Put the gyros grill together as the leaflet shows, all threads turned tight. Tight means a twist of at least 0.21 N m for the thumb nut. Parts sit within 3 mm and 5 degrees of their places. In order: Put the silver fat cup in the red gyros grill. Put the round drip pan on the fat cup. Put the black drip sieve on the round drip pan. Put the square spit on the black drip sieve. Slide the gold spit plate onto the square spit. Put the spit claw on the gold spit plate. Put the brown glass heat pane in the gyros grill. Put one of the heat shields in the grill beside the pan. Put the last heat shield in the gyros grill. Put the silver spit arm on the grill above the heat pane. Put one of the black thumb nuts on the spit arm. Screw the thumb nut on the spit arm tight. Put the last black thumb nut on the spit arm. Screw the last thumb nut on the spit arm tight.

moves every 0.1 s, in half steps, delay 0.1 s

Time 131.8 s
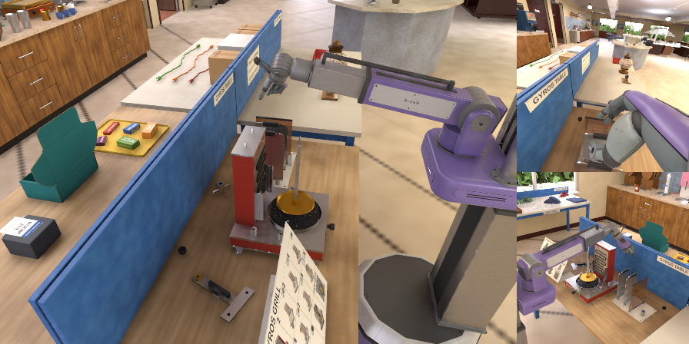C536 R505643585453586520540501592039t515521622i524575623m506574623r491531578l482532570e546604543

R436566487500462503500
R435566485500462503500t500499500
R435564485500462503500
R434566484500460503500
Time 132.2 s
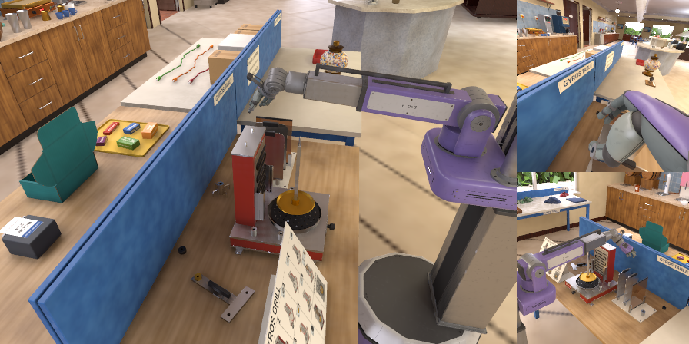C536 R492656581449586508516501599040t515520622i524576623m506575623r491531578l482532570e542615544

R434568487500460503500
R434568487500460503500
R434568487500462503500
R434568487500462503500
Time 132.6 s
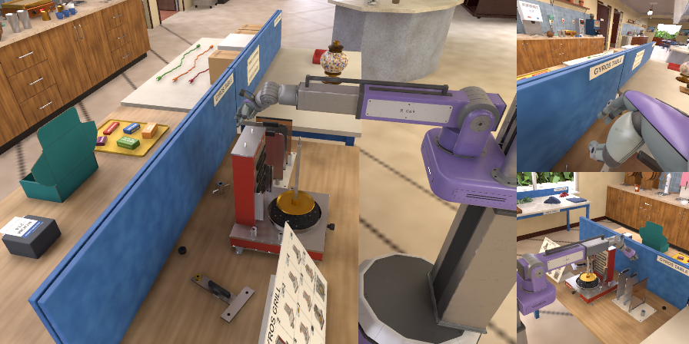C536 R478670578448585494489501599040t515520622i524576623m506575623r491531578l482532570e536627547

R434572487500462503500
R438578485500462503500
R449588483499464501500
R461594480499466501500
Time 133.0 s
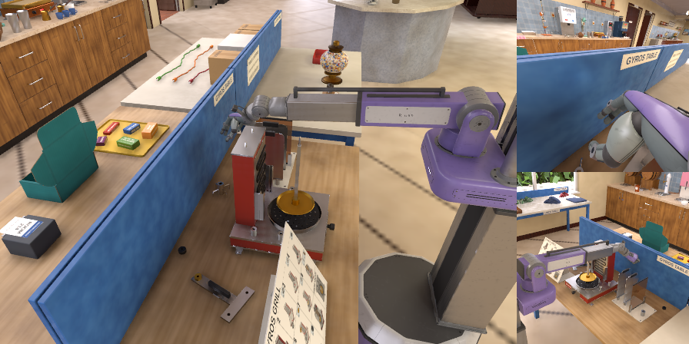C536 R465685574450585481464500593040t515520622i524576623m506575623r491531578l482532570e528640552

R476598479500472503500
R487602476500476503500
R493604476499478501500
R494602477499478501500
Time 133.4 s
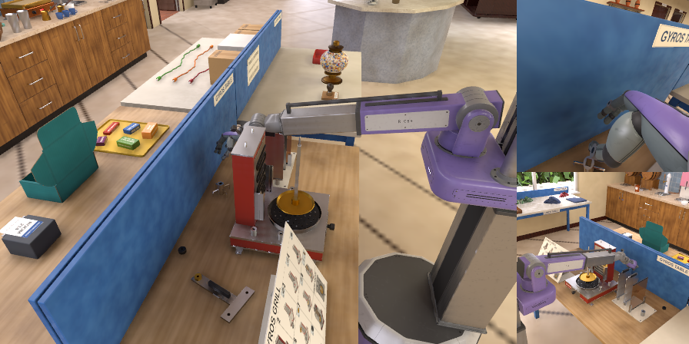C536 R460706569454584471447500585040t515520622i524575623m506575623r491531578l482532570e525657555

R496590482499482501500
R500576486500488500500
R501554493500494500500
R503536497
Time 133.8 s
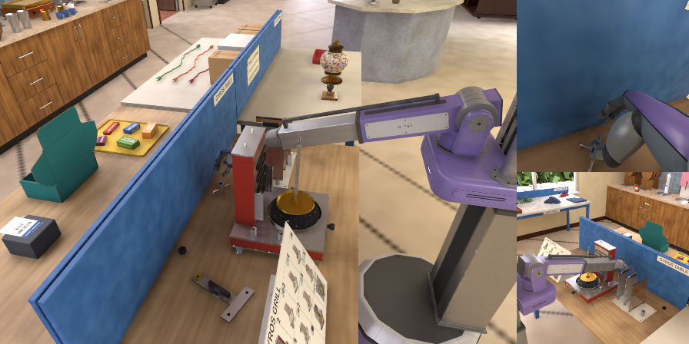C536 R459723565457584466438500578040t515520622i524576623m506575623r491531578l482532570e524674556

R503518500
hold
hold
hold
hold
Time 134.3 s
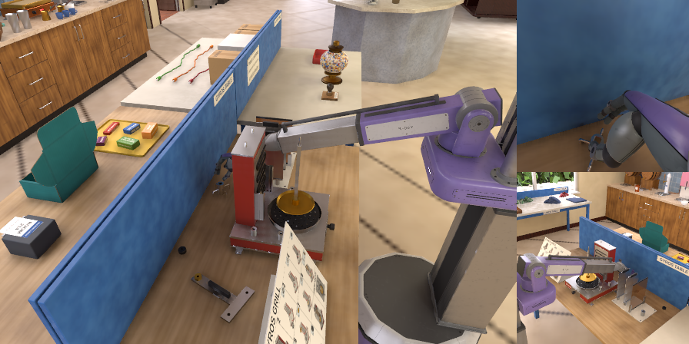C536 R460727565458584466438500578040t515520622i524576623m506575623r491531578l482532570e524678556

R500496500
R500494500
hold
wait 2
R503516500500498500500
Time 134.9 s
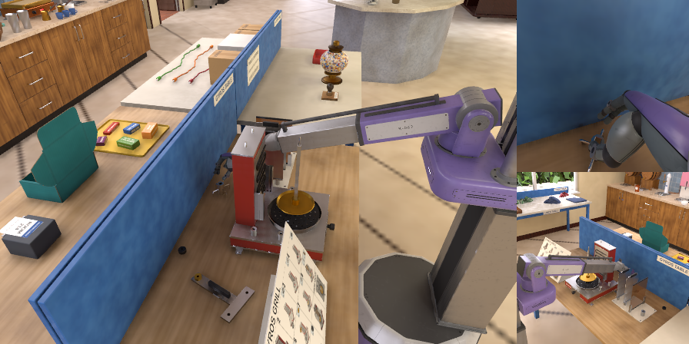C536 R459727565458584466438500578040t515520622i524576623m506575623r491531578l482532570e523678556

R503534500
R503542500
R503538500
R503534500
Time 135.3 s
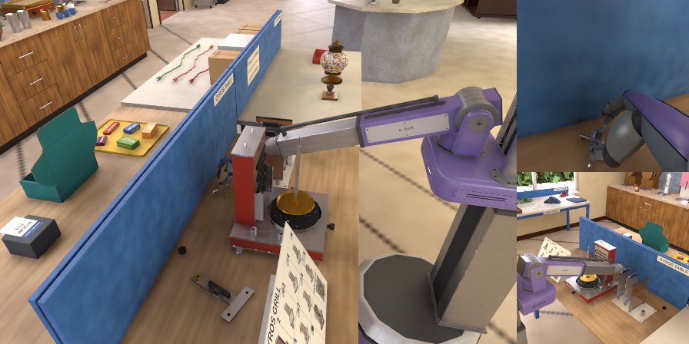C536 R459733565458584466437500578040t515520622i524576623m506575623r491531578l482532570e523683556

R501530501
R503518500
R503506500
hold
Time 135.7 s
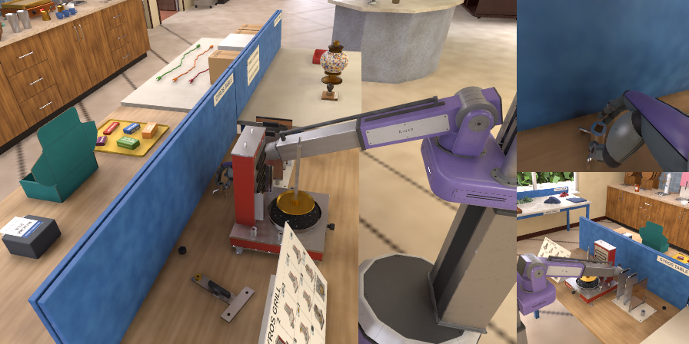C536 R459739565458584466437500578040t515520622i524576623m506575623r491531578l482532570e523689556

hold
R501500501t500501500i500497500m500498500
R501502501t500505500i500494500m500494500
R501502501i500494500
Ri500493500m500494500
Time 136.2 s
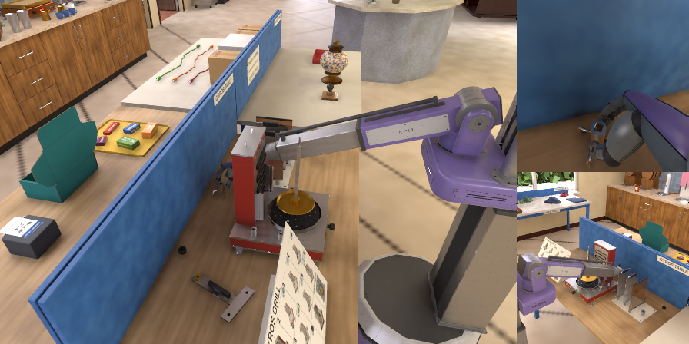C536 R459739565458584466437500578034t515522622i524572623m506572623r491531578l482532570e523689556

Rt500504500i500493500m500494500
Ri500493500m500494500
Rt500504500i500498500m500494500
Rt500499500m500494500
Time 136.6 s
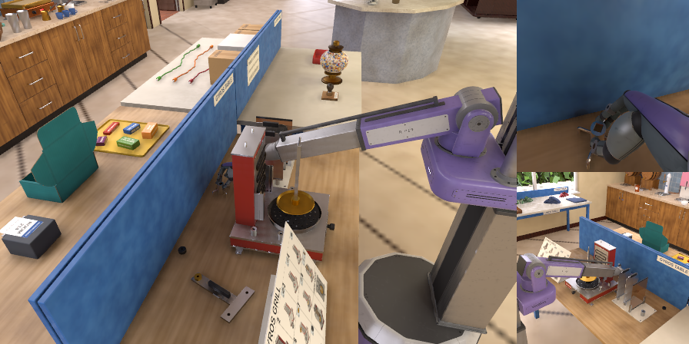C536 R459739565458584466437500578024t515526622i524565623m506565623r491531578l482532570e523689557

Rt501505499i499495499m500498499
Rt501513496i499491498m500495497r500499496l501500498
Rt501517495i499490498m500494496l502499496
Rr500499496
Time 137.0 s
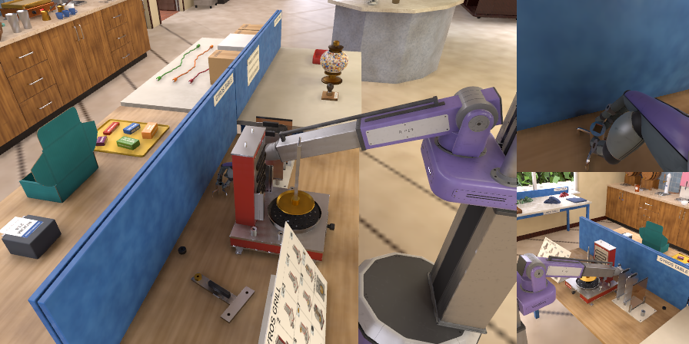C536 R459739565458584466437500578021t515527622i524564623m506562623r491531577l482532569e523689556

Rt502516495i498490498m500494498r500499496l502499496
Rr500499496l501499496
Rt502517495m500494498r500499496l501499496
R503490500r500499496l501499496
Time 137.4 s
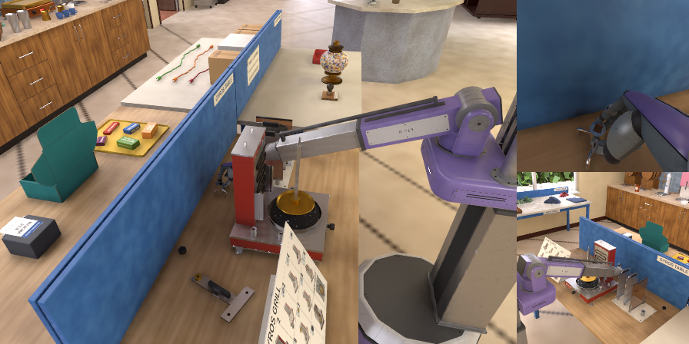C536 R459739565458584466437500578020t514527622i524563623m506562622r492530573l483530563e523689556

R503476500t503518494r500499496l501500497
R500450500t503520493i499490497m500493497r500499496
R500424500t504522492i499489497m499492497r500499496l500501498
R500400500i498488497r500499496
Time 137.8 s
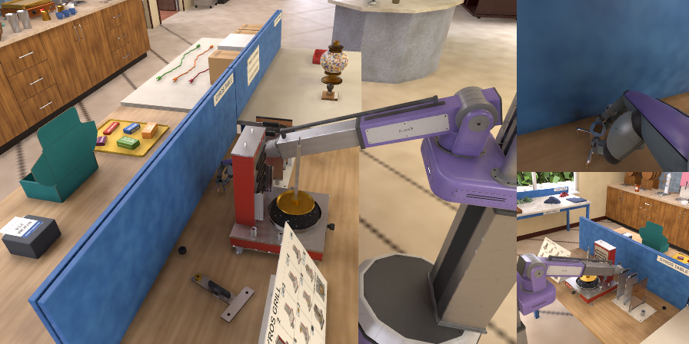C536 R459733565458584466437500578020t514527622i524563623m506562622r492529569l484530560e523686556

R500388500500498500500r500500496l500501498
R501384501499496501500
R503386503499494501500
R508386503500494500500i498487497r500500497
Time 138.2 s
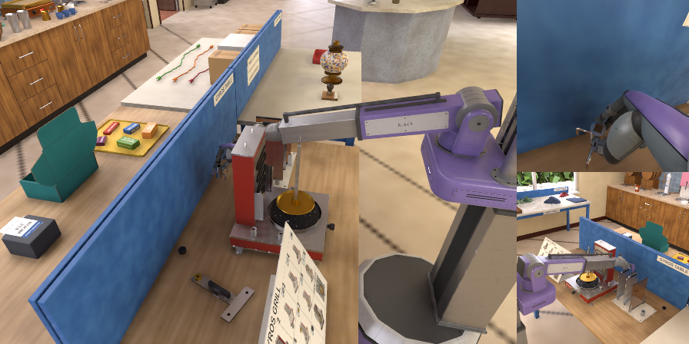C536 R459712565458584465436500577020t514528622i524564623m505562622r492528566l483531557e524668556

R516388502500492500500
R530392504500490500500
R544398507499486501500
R561406510499484501500
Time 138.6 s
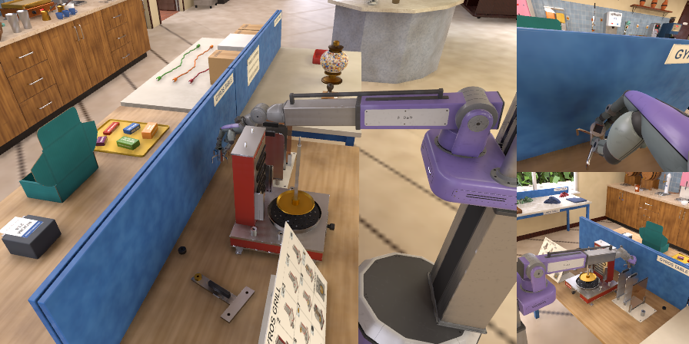C536 R463691565461584463431500573020t514528622i524563623m505561622r492528565l483531556e527649558

R573414512499482501500
R581422513500482500500
R583426513500480500500
R583428513500480500500
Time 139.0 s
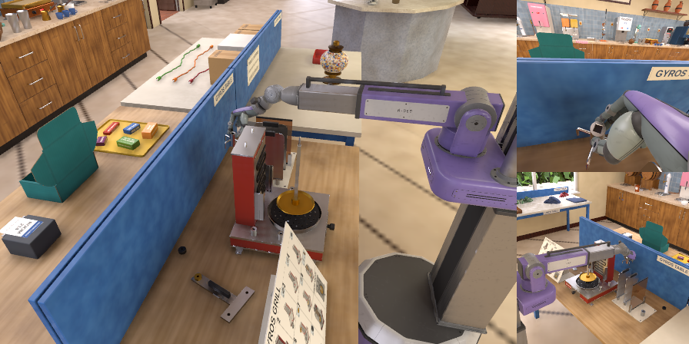C536 R477674567465584458423500564020t514527622i524563623m505561622r492528565l483531556e540634563

R586426513500480500500
R586428513500480500500
R586428513500480500500
R585426515499480499500
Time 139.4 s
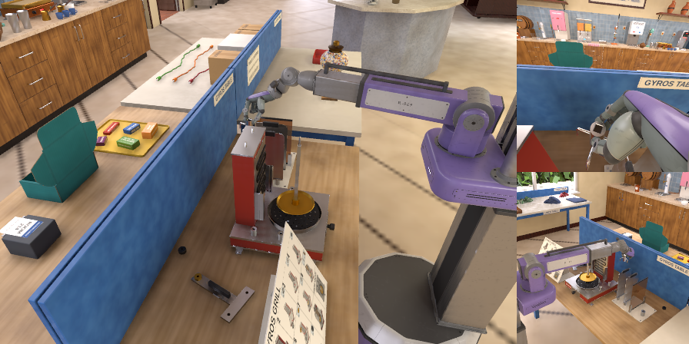C536 R494660569471584454415499553020t514527622i524563623m505561622r492528565l483531556e555622569

R586426513499480499500
R586428513497480500500
R586430513499480501500
R586428513500480500500
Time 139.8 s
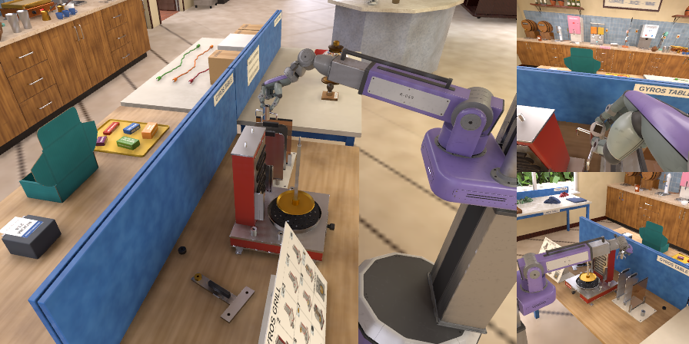C536 R511646571477584450409500541020t514527622i524563623m505561622r492528565l483531556e569611574

R586426513499480499500
R583428513499480499500
R581430513499480499500
R568442512499484499500
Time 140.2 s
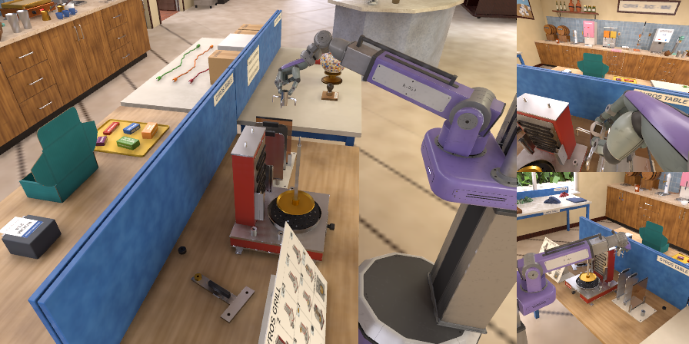C536 R528632574484584448404499529020t514527622i524563623m505561622r492528565l483531556e582600580

R551456509499488499500
R532472507499492499500
hold
R504496501
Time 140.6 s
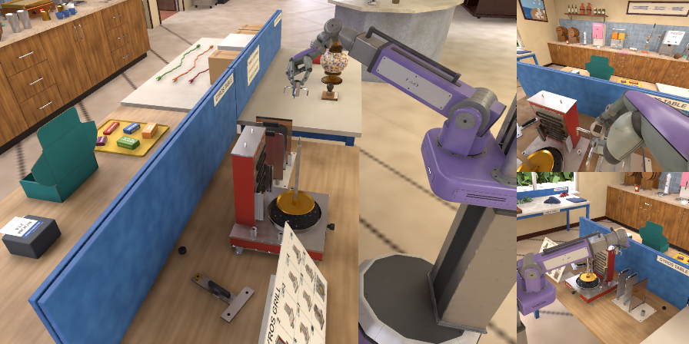C536 R537625575488584447402500522020t514527622i524563623m505561622r492528565l483531556e590592583

R500498500500500500500
Rt505522492m500494498r500501498
hold
R503498500 B499506500
B496518500
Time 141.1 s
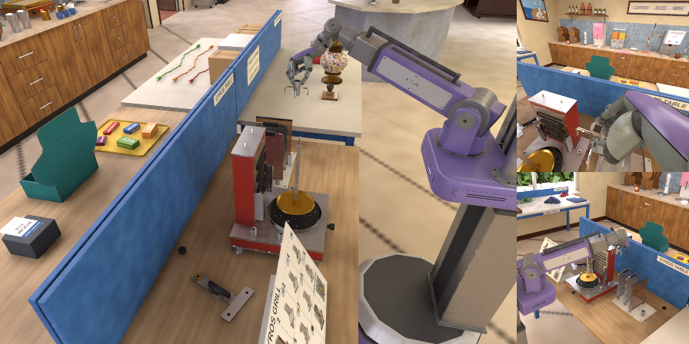C536 R537625575488584447402500522020t514527622i524563623m505561622r492529564l483531556e590592584

B493531501
B491543501
B489552501
B487559501
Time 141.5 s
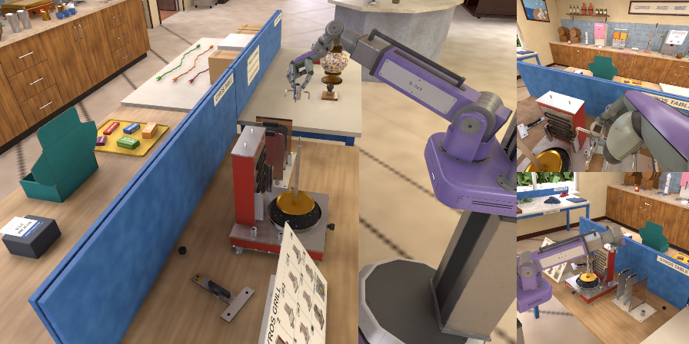C536 R537625564488584446402500521020t515527622i524563623m505561622r492529564l483531556e590592572

B486563501
B486566501
B486565501
B487560501
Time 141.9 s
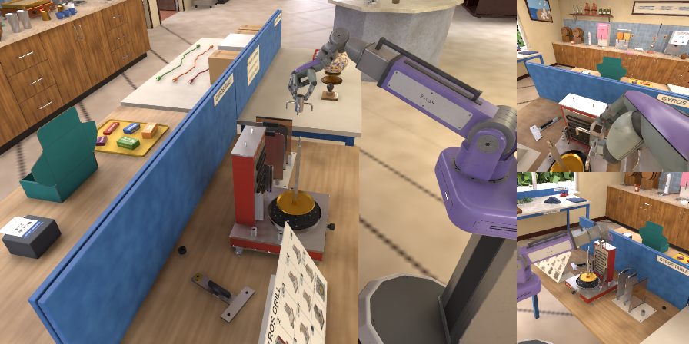C536 R537625538488584446402500521020t515527622i524563623m505561622r492529564l483531556e589592546

B489553501
B491544501
B493533500
B495520500
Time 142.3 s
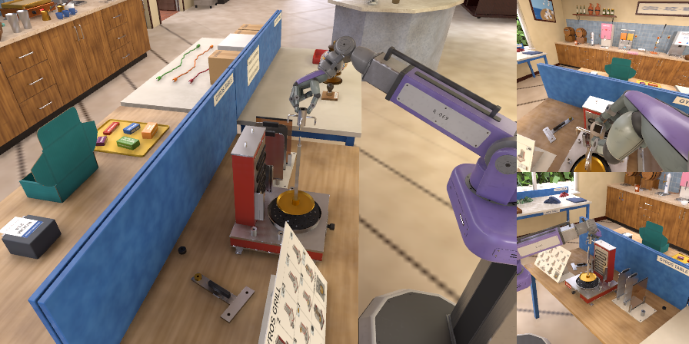C536 R537625514489584447402500521020t515527622i524563623m505561622r492529564l483531556e589592523

hold
hold
hold
hold
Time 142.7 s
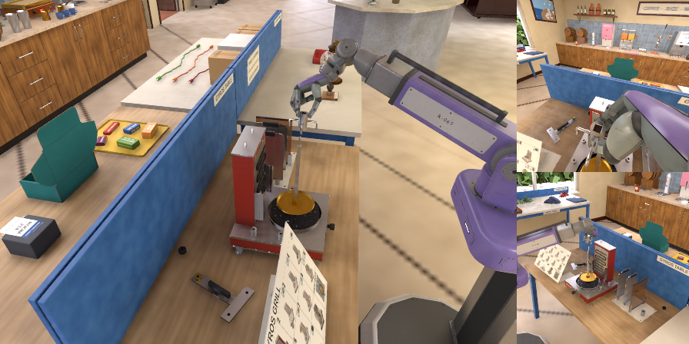C536 R537625509488584447402500521020t515527622i524563623m505561622r492529564l483531556e589592518

hold
hold
hold
R499506504
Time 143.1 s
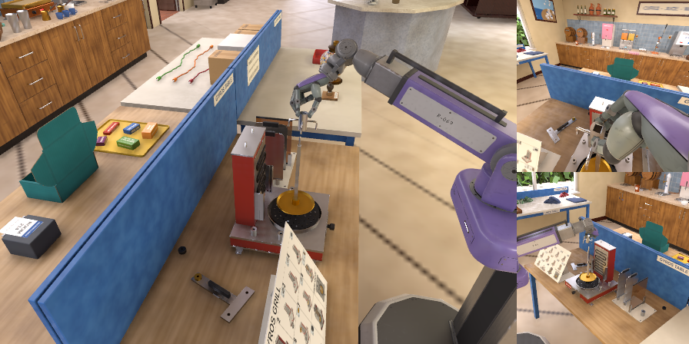C536 R537625509489584447402500521020t515527622i524563623m505561622r492529564l483531556e589592518

R499516507
R499522507500502500500
R500522503
R503514500
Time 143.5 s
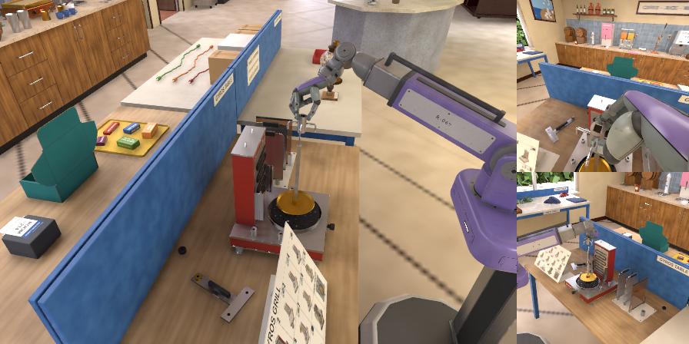C536 R536628510488584447402500522020t515527622i524563623m505561622r492529564l483531556e589594519

hold
R503498500
hold
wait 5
R499506501503498500500
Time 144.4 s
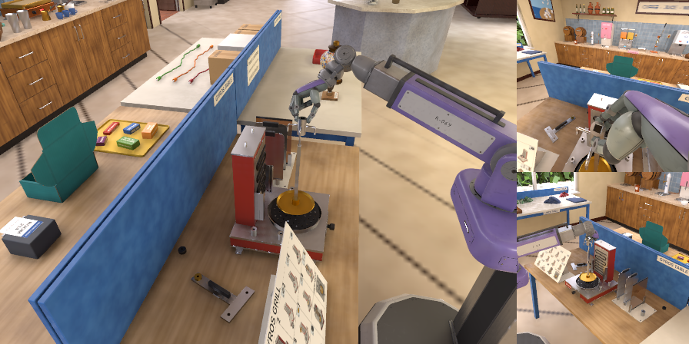C536 R536630510488584447402500522020t515527622i524563623m505561622r492529564l483531556e589596518

R497516503506498500500
R497528503
R499534501
R500538500
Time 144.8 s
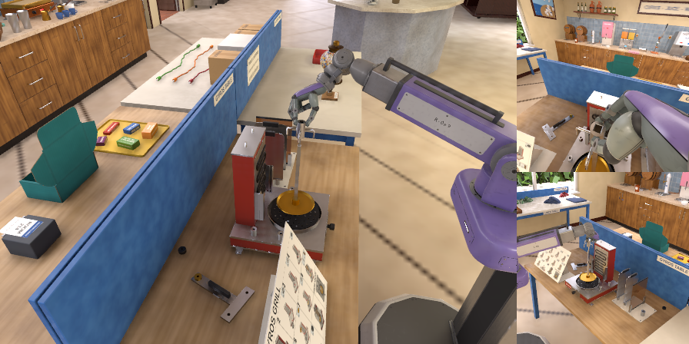C536 R536634510489585449402500521020t515527622i524563623m505561622r492529564l483531556e588598518

R501536501
R503532500
R503524500
R503522500
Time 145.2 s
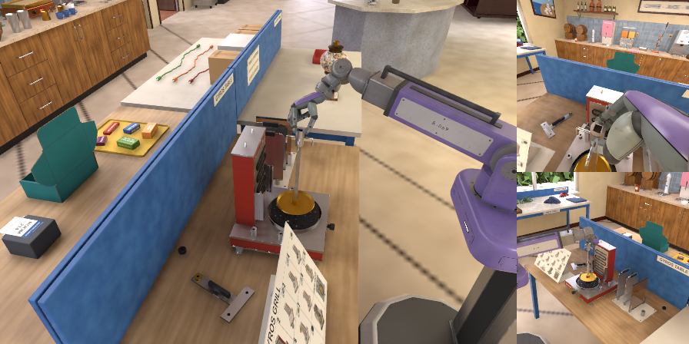C536 R536641510489585449402499521020t515527622i524563623m505561622r492529564l483531556e588605518

R501520501
R501512501
Rt503522492m501495499
hold
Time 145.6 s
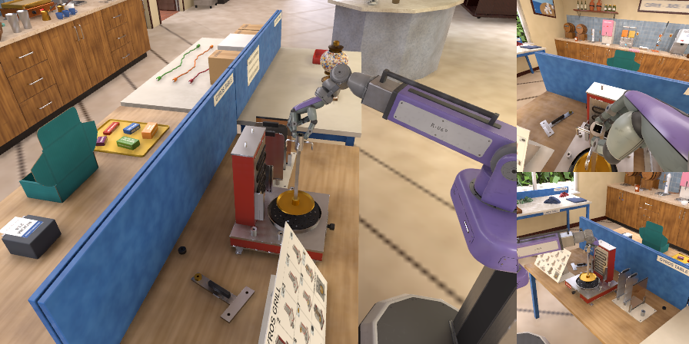C536 R536645511489585449402500521020t515527622i524563623m505561622r492529564l483531556e589608518

hold
R501520499
R501544499
R503576500
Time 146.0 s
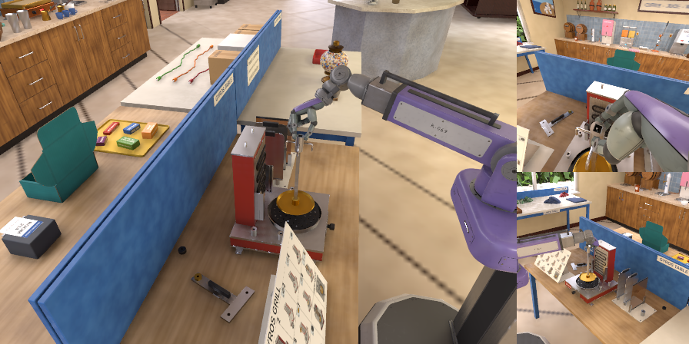C536 R536648510489585449402499521020t514527622i524563623m506562623r492529564l483531556e589609518

R501596501
R501610501
R501610501
R503610500
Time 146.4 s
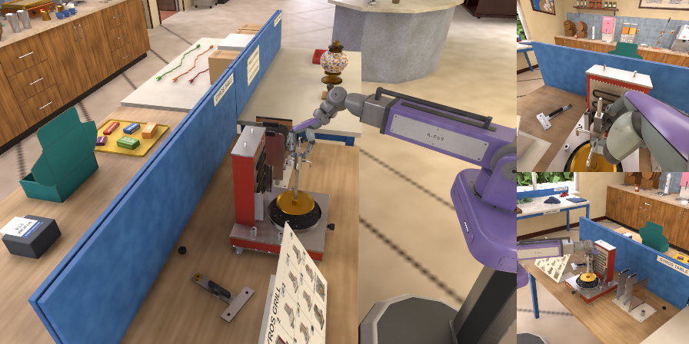C536 R536667511489585448402500521020t514527622i524563623m506562623r492529564l483531556e589624518

R503610500m499494497
R500608500
R501604501
R501578501
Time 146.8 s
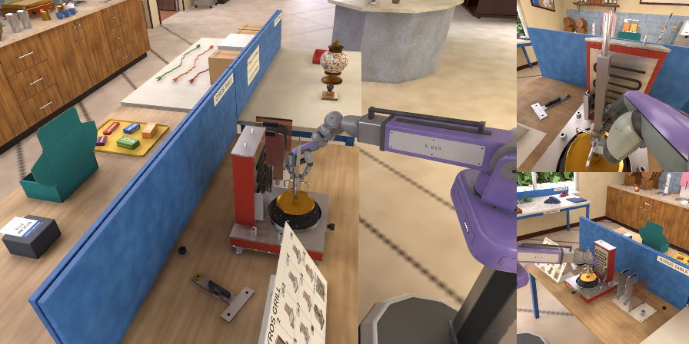C536 R536690511489585448402500521020t514527622i524563623m506561623r492529564l483531556e589643518

R503548500
R501520499
hold
Rt505522492
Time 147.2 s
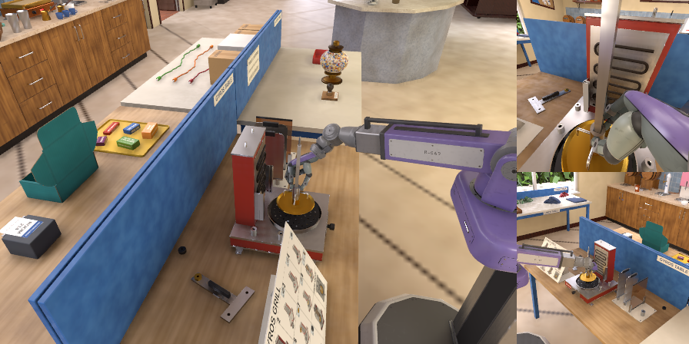C536 R536699510489585448402500521020t514528622i524563623m506562623r492529564l483531556e588653518

hold
hold
R501500501500502500500t502512497i499494499m500497499r500500499
R503502500500504500500t499500500i500499500m500501500r499500500l500499500
R503502500500504500500i500501500r499500500l499500500
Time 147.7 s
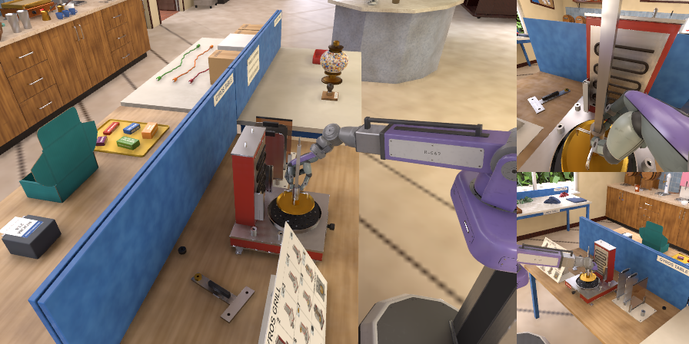C536 R536699511489585449402500521020t514527622i524563623m506562623r492529564l483531556e588653518

Rt500499500m500501500r500500499l500501500
Ri500501500m500501500r501500500l501500500
Rt500499500i500501500m500502500l501500500
Rt500496499i500506500m500506500r500500501l501500501
Rt501492500i500514500m500510500r499501506l500500502
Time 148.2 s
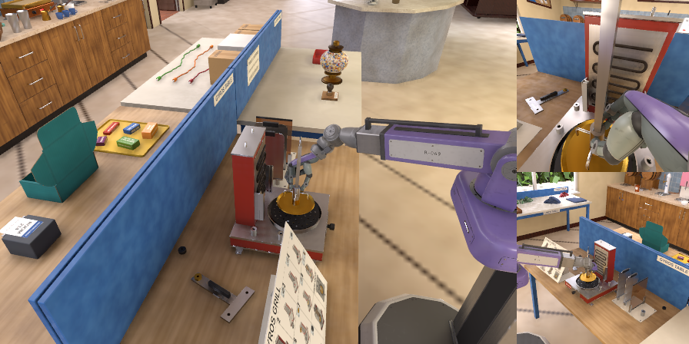C536 R536700511488585449403500523024t514525622i524566623m506564623r493529564l483531556e589653518

Ri499511499m500510500l500500509
Rt501497500i500505499m501507500l499501511
Rr500501504l499501508
R501490507t500506500i500496500m501496500r499502507l499502508
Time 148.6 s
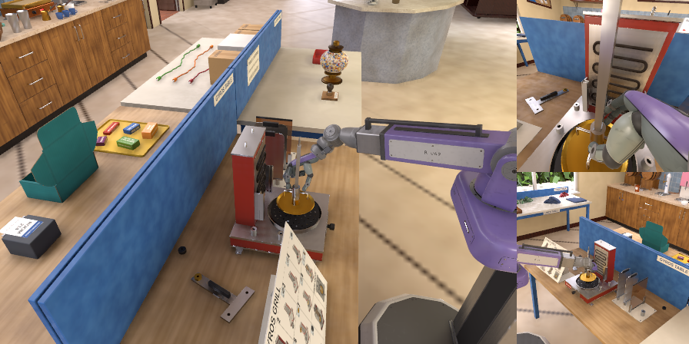C536 R536700511488585449403500523042t515518622i524577623m506574623r492530571l483531563e589653518

R507472524i500496500
R511454545500502500500m500496500
R508446562501508501500t500499500i500499500m499500500
R504448572501518499500t500505499i500499500m500498499r500499499l501500500
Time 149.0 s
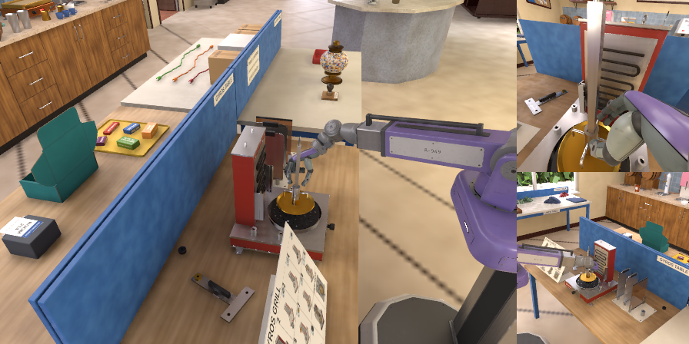C536 R537695515487585449403500523033t515524622i524573623m507571623r491532578l481533570e590649521

R495454581503528497500t500499500i500502500m499500500r500499500l501500500
R490458586503536497500t500501500i500498500m500499500
R485462588504540499500t501504499i500499500m500498500
R484462589504542499500t501513497i499494500m500494499r500499496l501499497
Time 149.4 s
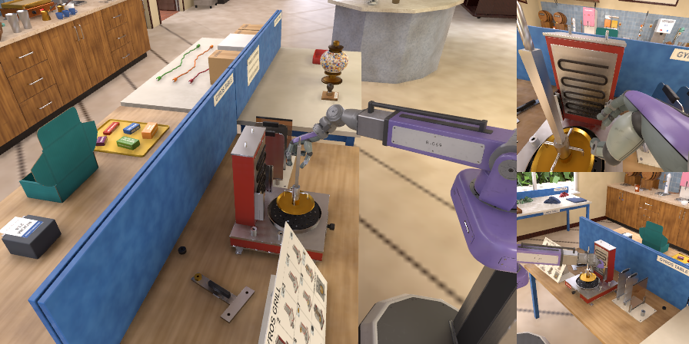C536 R536686531480586453408501539032t515524622i524573623m506570623r491531578l482532570e591641529

R485462588504542499500t500499500i500502500m500501500r500501500l501500501
R485460588504540496500t500497501i500502500r500501500
R484462586504540496500t499493502i500501500l500501502
R484462586506540497500
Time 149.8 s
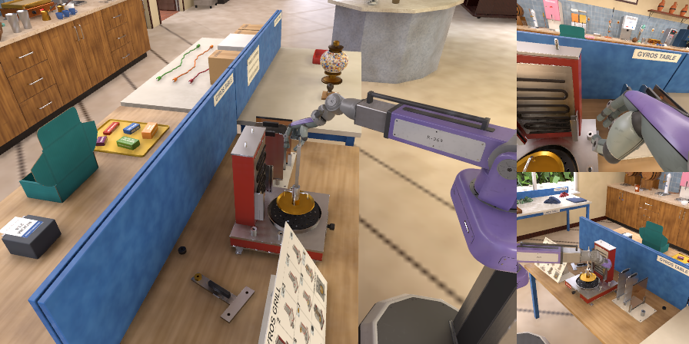C536 R533678549470587462423501563027t515528621i524572623m506569622r491532578l482532570e589634535

R484462586504542499500i500498500
R485464588504542499500t500499500r500499500
R484470589504542496500
R482476588504542496500
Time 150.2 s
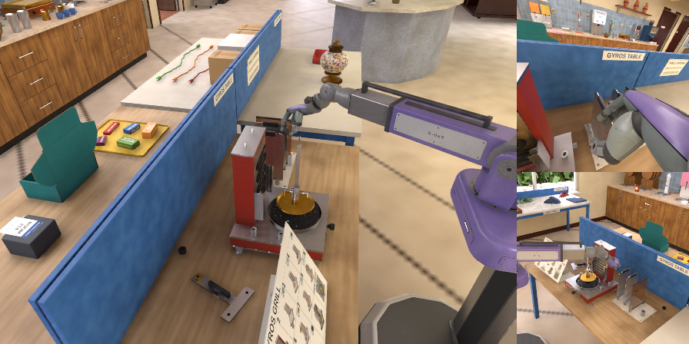C536 R529671567463589473443501582030t515525622i523570623m506571623r491532578l481532570e584628541

R482482588504542496500
R484490586503540497500
R482496588503542497500
R482502588501542496500
